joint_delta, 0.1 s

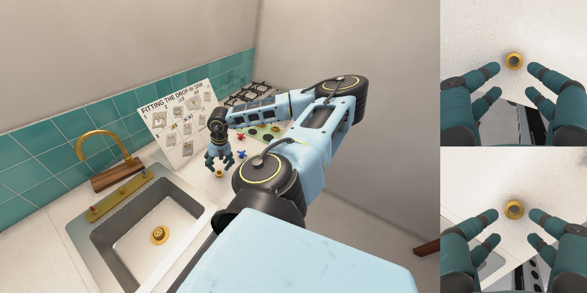R joints 64 119 -84 127 -92 67 -21, 263 -480 952, 2 -3 -100, -86 -52 -1, 36, tips 19 -26 131, 19 26 131, -19 27 131, -19 -26 131. L joints 89 66 -98 128 -103 79 -19, 404 217 971, 15 0 -99, 12 -99 2, 32, tips 19 24 131, 19 -24 131, -19 -24 131, -19 24 131. Torso joints 746. Base. Head -67 42. Camera 85 -77 1453, 29 -68 -67, -92 -40 0

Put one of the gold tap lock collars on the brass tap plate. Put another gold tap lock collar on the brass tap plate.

R474449453451478448501491t500506499i500492498m500492498r500509498 L473445476407536489529500t500500500i500500500m500500500r500500500 B500500500
